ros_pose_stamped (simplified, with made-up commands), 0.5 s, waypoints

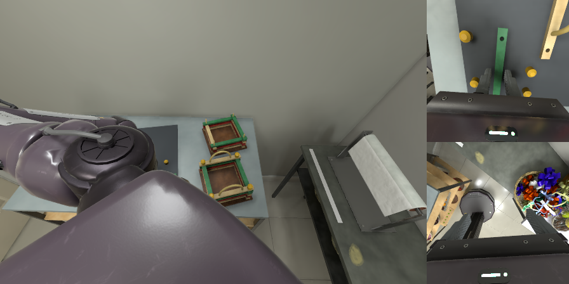R 379 -343 415, 0 0 -100, 0 -100 0, 110. L 111 483 36, 0 0 -100, 56 83 0, 26. Base. Head 50 52. Camera 99 58 695, 40 47 -79, 77 -64 0
right_pose: {position: {x: 0.3793, y: -0.3427, z: 0.4147}, orientation: {x: -1.000, y: 0.000, z: 0.001, w: 0.001}}
right_gripper: {position: 0.1100}
left_pose: {position: {x: 0.1114, y: 0.4827, z: 0.0360}, orientation: {x: 0.291, y: 0.957, z: -0.002, w: 0.001}}
left_gripper: {position: 0.0255}
base: {forward: 0.0000, left: 0.0000, turn_left: 0.000}
head: {pan: 0.874, tilt: 0.906}

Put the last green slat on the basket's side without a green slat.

right_pose: {position: {x: 0.3800, y: -0.3419, z: 0.4147}, orientation: {x: -1.000, y: 0.000, z: 0.002, w: 0.000}}
left_pose: {position: {x: 0.1120, y: 0.4827, z: 0.0195}, orientation: {x: 0.292, y: 0.957, z: -0.001, w: 0.001}}
base: {forward: 0.0002, left: 0.0000, turn_left: 0.000}
head: {pan: 0.872, tilt: 0.906}
